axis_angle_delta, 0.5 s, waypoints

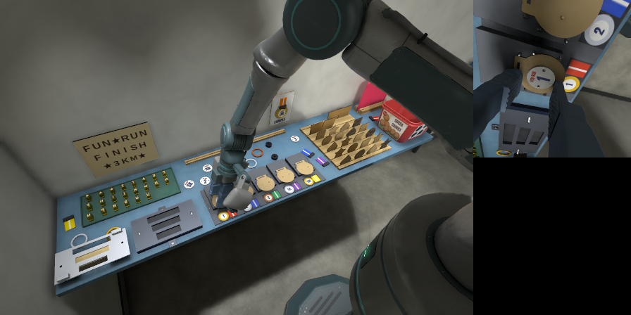R 563 177 37, -3 30 -95, -96 25 11, 40. Base. Camera 195 440 733, 51 -46 -73, -67 -74 0

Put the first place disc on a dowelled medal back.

position: -0.1 0.0 0.4; rotation: 0.51 0.32 0.80 0.1; gripper: 4.3
